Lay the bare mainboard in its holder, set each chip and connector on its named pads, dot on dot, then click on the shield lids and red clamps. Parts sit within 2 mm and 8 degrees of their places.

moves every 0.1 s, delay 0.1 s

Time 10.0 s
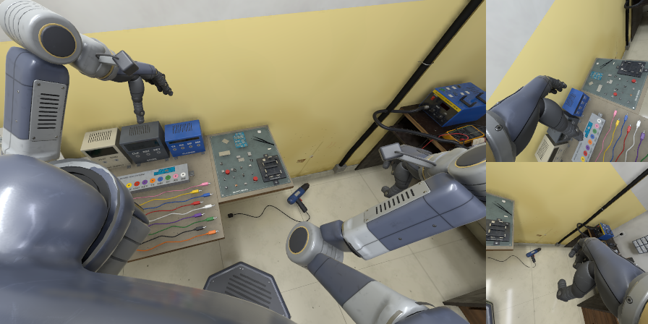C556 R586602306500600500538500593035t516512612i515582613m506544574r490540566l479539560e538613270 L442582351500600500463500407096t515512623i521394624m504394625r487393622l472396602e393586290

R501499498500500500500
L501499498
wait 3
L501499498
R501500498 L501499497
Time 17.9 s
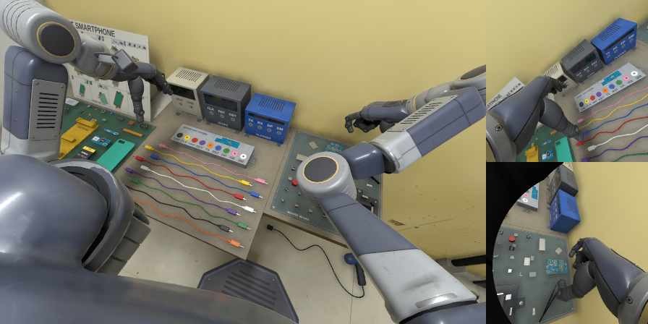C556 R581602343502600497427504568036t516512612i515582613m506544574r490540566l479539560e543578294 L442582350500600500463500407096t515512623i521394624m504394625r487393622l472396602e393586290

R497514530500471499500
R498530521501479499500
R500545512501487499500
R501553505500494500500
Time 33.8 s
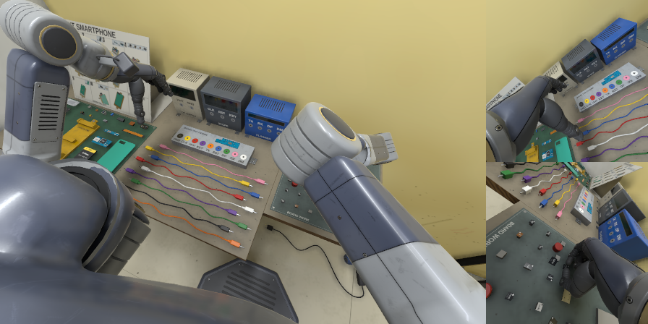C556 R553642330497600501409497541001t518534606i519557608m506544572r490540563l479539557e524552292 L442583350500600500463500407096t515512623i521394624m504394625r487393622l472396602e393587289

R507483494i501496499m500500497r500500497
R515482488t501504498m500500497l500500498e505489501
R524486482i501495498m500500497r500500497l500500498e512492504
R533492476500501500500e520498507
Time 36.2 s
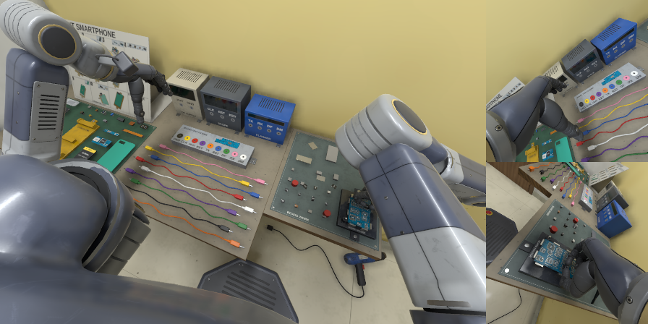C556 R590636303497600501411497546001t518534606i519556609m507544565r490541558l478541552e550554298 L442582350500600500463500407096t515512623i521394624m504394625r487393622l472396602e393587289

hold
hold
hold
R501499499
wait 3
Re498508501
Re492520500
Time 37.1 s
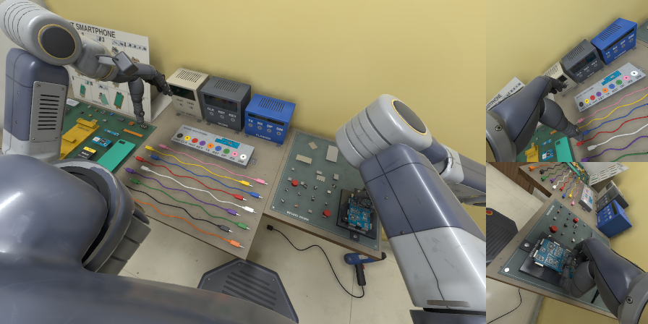C556 R590636303497600501411497546001t518534606i519556609m507544565r490541558l478541552e550555297 L442583350500600500463500407096t515512623i521394624m504394625r487393622l472396602e393586289

Re490530498 Le500500501
Re490532497
Re492532495
Rt500503499i500496498r500501500e494532494
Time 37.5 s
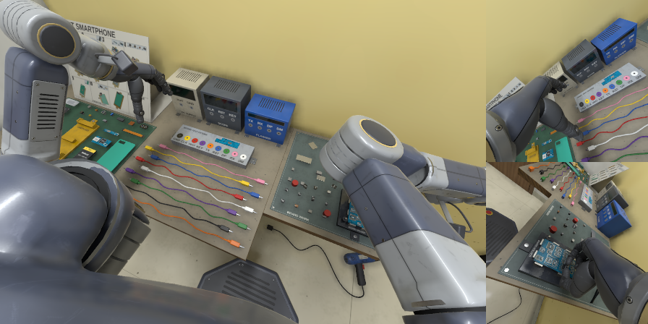C556 R590636303497600501411497546001t518534606i519556609m507544565r490541558l478541552e545568296 L442583350500600500463500407096t515512623i521394624m504394625r487393622l472396602e393587289

Rt500501499i500499499
R500500499t500499500i500501500r500499500
Rt500498500i500503500r500499500
Rt500496501i500504500
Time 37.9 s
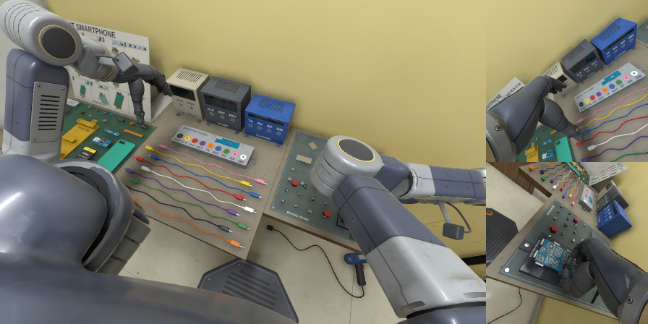C556 R590636303497600501411497546002t518534606i519557608m507544565r491541558l478541552e544573295 L442583350500600500463500407096t515512623i521394624m504394625r487393622l472396602e393587289

Rt500498500i499505500m500500504r500500502l500499502
Rt500500499m500500506l500500503
Rm500500506r500499506l500499503
Rt500501500m500500505e502496501
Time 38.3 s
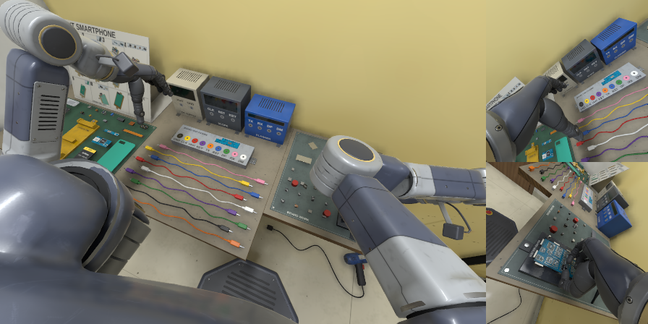C556 R590636303497600501411497546006t518531606i518562608m507544569r491541560l478541554e544573295 L442583350500600500463500407096t515512623i521394624m504394625r487393622l472396602e393587289

Rm500500502r499500504l501498503
Ri500499499m500500502r499500502l501499503e503491502
R500497499m500500502r500500502l501499503
R500494499500501500500e501489502
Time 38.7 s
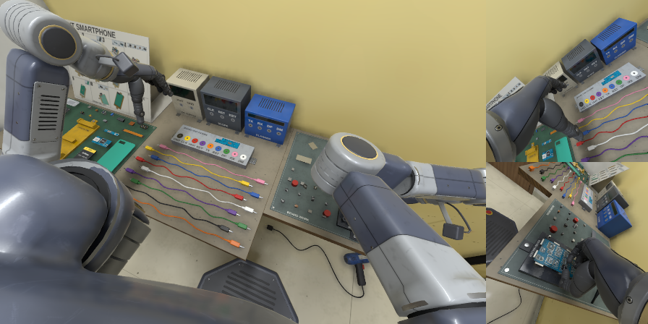C556 R590636303497600502411497546006t518532606i518562608m507544573r490540565l479539558e545569296 L442583350500600500463500407096t515512623i521394624m504394625r487393622l472396602e393587289

R495494499500504500500r500500501l500500502e496485502
R489494500500508501500e490483501
R478496501500516501500e479476499
R467499502501525500500e463475494
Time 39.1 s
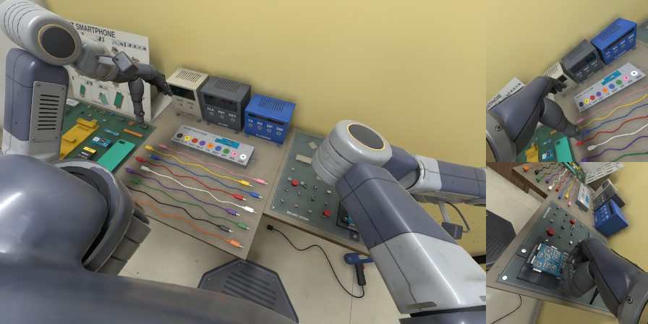C556 R587634304497600502416497554006t518532607i518562608m507543574r490540566l479539560e540561296 L442583350500600500463500407096t515512623i521394624m504394625r487393622l472396602e393587289

R456500502501534500500e447474486
R448500503501539500500e430474473
R448500503501539501500e428472462
R455499501501534501500e435476454
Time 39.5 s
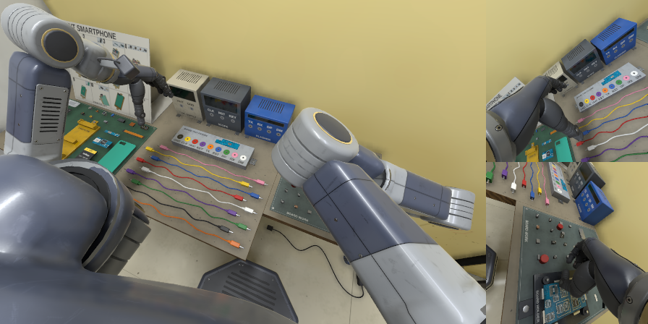C556 R566634306498600504455495589005t518532607i518562608m507543574r490540566l479539560e513549285 L442583350500600500463500407096t515512623i521394624m504394625r487393622l472396602e393587289

R475499499500520500500e460486467
R493500499500507500500
R501500500
hold
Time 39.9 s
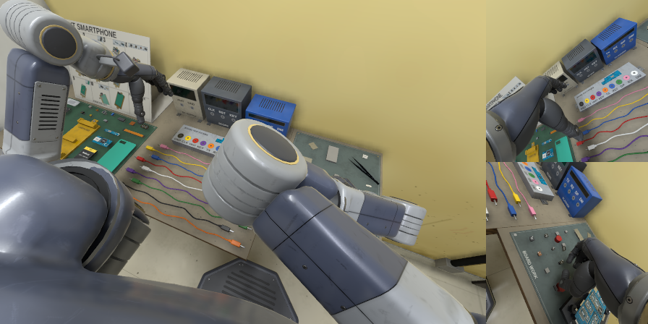C556 R557634306499600505480495598005t518532607i518562608m507543574r490540566l479539560e503546277 L443583351500600500463500407096t515512623i521394624m504394625r487393622l472396602e393587290

hold
hold
hold
hold
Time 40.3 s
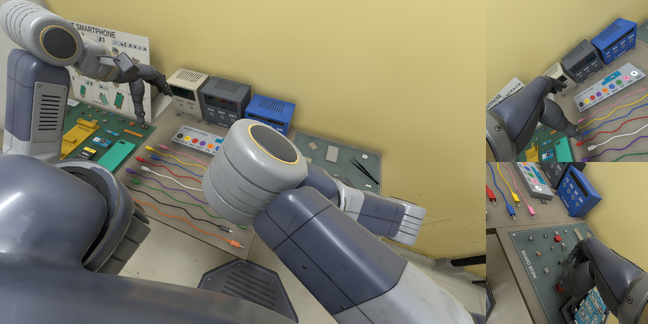C556 R557634306499600505479495598005t518532607i518562608m507543574r490540566l479539560e503546277 L442583351500600500463500407096t515512623i521394624m504394625r487393622l472396602e393587289

hold
hold
Re495507497
Re487523491
Re482536486
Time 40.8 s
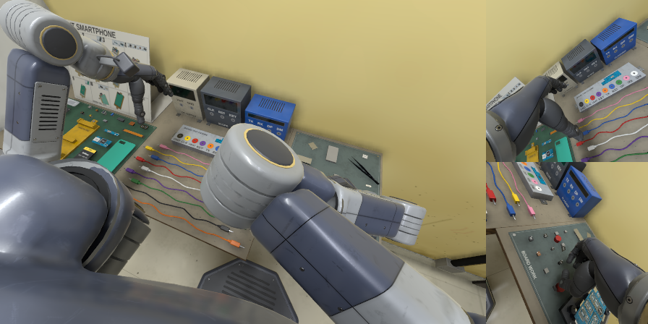C556 R557634306499600505479495598005t518532607i518562608m507543574r490540566l479539560e500550275 L442583351500600500463500407096t515512623i521394624m504394625r487393622l472396602e393587289

Re484539484
R501500499e488539484
Re491542482
Re493542480
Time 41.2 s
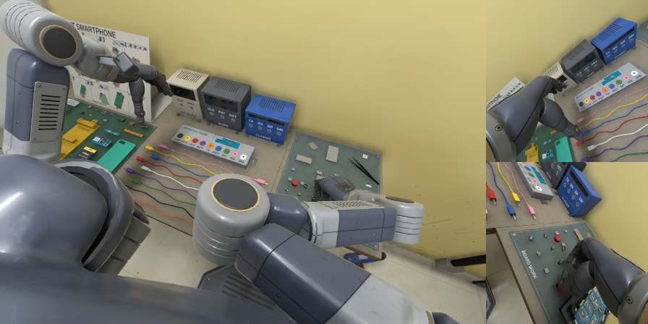C556 R557634306499600505479495598005t518532607i518562608m507543574r490540566l479539560e495568268 L442583351500600500463500407096t515512623i521394624m504394625r487393622l472396602e393587289

Re496541479
Re500541479
Re503540478
Re507539478
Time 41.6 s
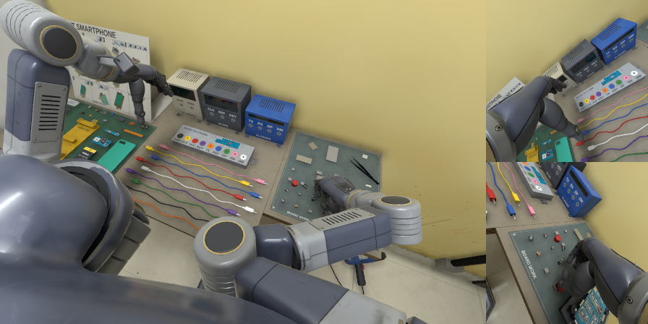C556 R557634306499600505479495598005t518532607i518562608m507543574r490540566l479539560e495586258 L442583351500600500463500407096t515512623i521394624m504394625r487393622l472396602e393587290

Re510538478
Re512535479
hold
Re503506496
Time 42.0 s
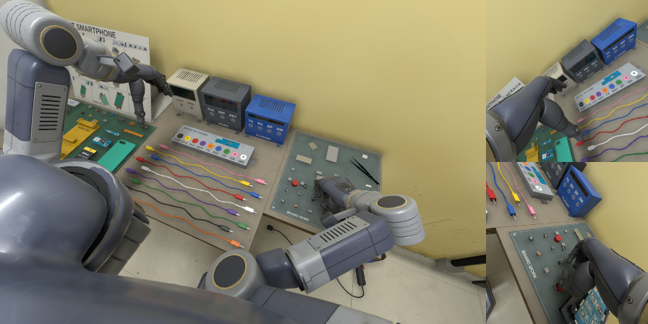C556 R557634306499600505479495598005t518532607i518562608m507543574r490540566l479539560e499600251 L442583351500600500463500407096t515512623i521394624m504394625r487393622l472396602e393587290

hold
hold
hold
Re504510494
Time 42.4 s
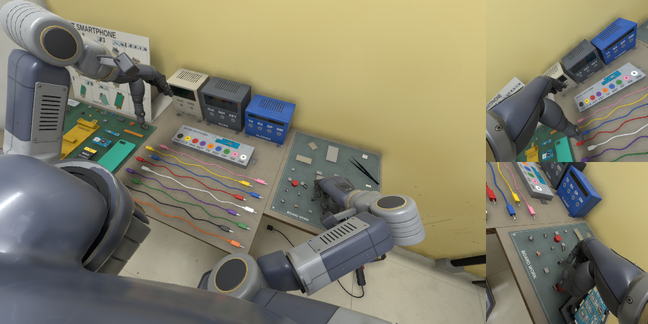C556 R557634306499600505479495598005t518532607i518562608m507543574r490540566l479539560e499600250 L442583351500600500463500407096t515512623i521394624m504394625r487393622l472396602e393587289

Re513524484
Re520531478
Re524531477
Re527530478
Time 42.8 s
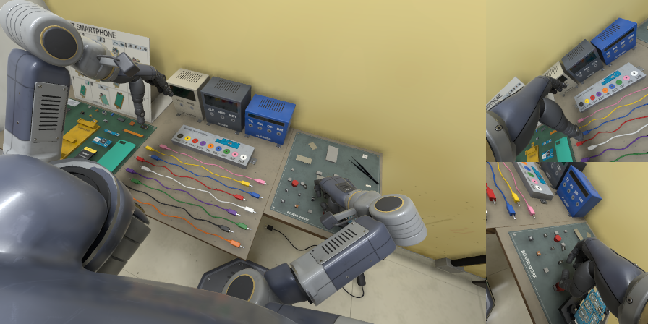C556 R557634306499600505479495598005t518532607i518562608m507543574r490540566l479539560e507612242 L442583351500600500463500407096t515512623i521394624m504394625r487393622l472396602e393587290

Re529528479
Re531525479
Re533522480
Re535520481
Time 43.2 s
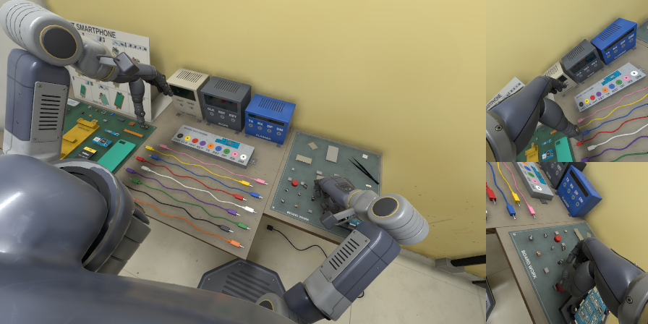C556 R557634306499600505479495598005t518532607i518562608m507543574r490540566l479539560e521623233 L442583351500600500463500407096t515512623i521394624m504394625r487393622l472396602e393587290

Re537517482
Re538514483
Re537511485
Re533507488
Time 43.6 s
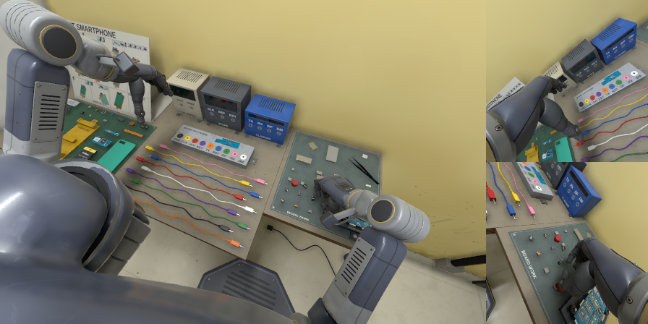C556 R557634306499600505479495598005t518532607i518562608m507543574r490540566l479539560e537630225 L442583351500600500463500407096t515512623i521394624m504394625r487393622l472396602e393587290

Re527504491
Re520503493
Re515502495
Re510501497
